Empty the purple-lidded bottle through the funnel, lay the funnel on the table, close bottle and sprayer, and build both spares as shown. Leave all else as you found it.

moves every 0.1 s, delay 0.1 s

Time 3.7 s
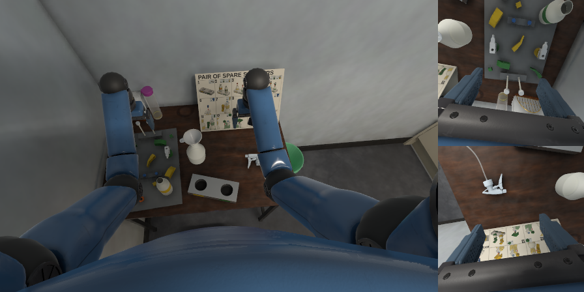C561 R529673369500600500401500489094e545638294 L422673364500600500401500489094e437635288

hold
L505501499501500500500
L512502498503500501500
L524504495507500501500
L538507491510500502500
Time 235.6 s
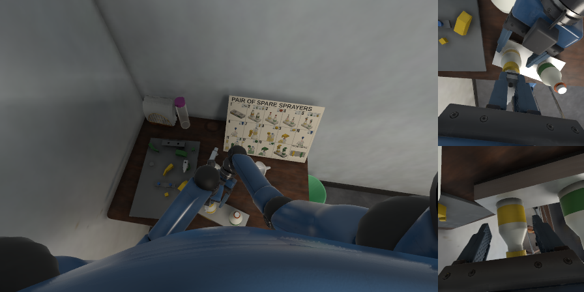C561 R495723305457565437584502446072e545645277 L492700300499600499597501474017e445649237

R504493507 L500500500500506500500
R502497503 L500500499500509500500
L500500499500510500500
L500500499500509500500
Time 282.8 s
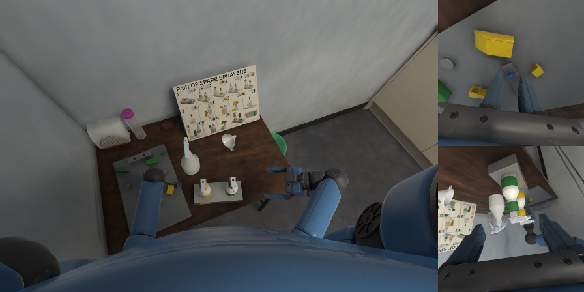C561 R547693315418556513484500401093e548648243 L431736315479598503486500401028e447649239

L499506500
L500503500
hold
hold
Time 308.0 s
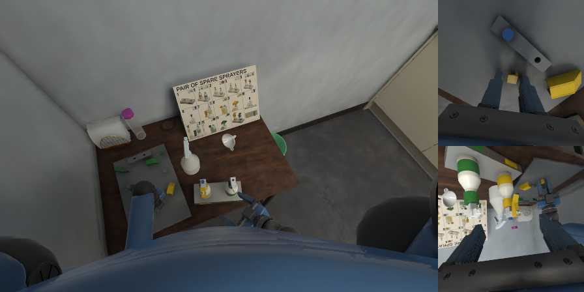C561 R511687292436556552437500423094e586623197 L434741303500600500559500581030e449649232

hold
hold
hold
hold
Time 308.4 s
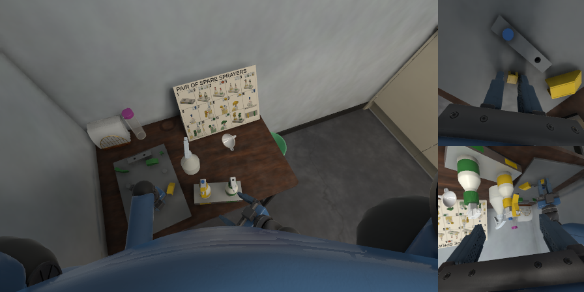C561 R511687292436556552437500422094e586623197 L434741303500600500559500581019e449649232

hold
hold
hold
L500496500
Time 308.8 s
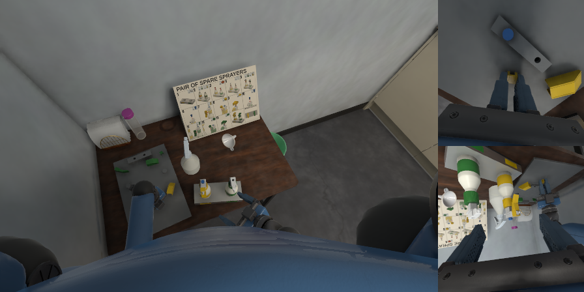C561 R511687292436556552437500423094e586623197 L434741303500600500559500581015e449649232

L501491500500501500500
L503482499500505500500
L505472497500510500500
L512461495500516500500
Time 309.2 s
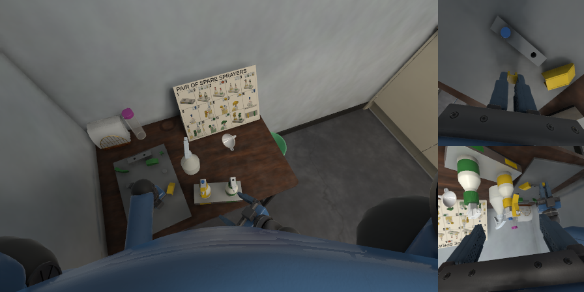C561 R511687292436556552437500422094e586623197 L435735302500600500563500578015e449648230

L521454494500521500500
L531451493499524500500
L540452494499524500500
L547455497499521499500
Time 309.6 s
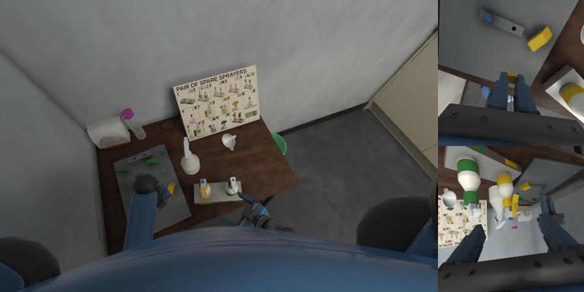C561 R511687292436556552437500422094e586623197 L446715300499600500584501554015e448647222

L551459500499518499500
L554464503499516499500
L556469504499515499500
L552476505500515499500
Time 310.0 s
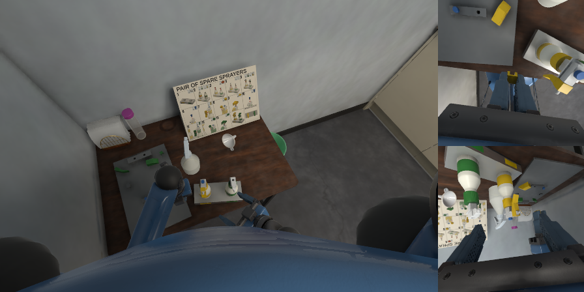C561 R511687292436556552437500423094e586623197 L468698301499600500595501530015e442648224

L545483505500514499500
L532491504499511499500
L520496503499508500500
L509499502500505500500
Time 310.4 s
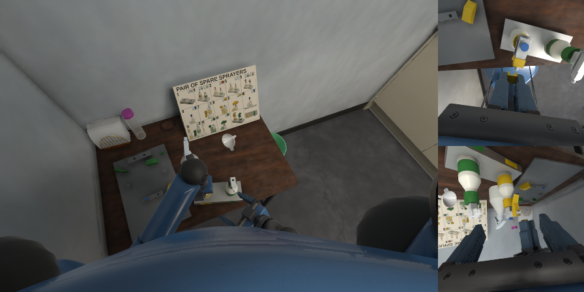C561 R511687292436556552437500423094e586623197 L485692303500600500599501511015e444649235

hold
L500500500
hold
hold
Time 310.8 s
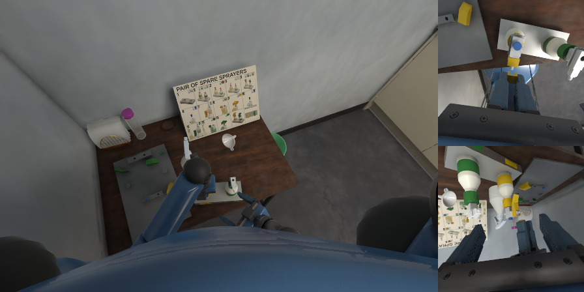C561 R511687292436556552437500423094e586623197 L486691303500600500600500508015e445649237

hold
L500501500
L500502500500501500500
L499503499501501500500
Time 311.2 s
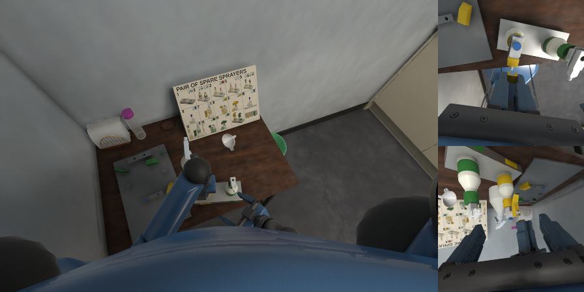C561 R511687292436556552437500422094e586623197 L486692303500600500600500508015e445649237

L499505499501501500500
L500506500
L500507500
L500508500
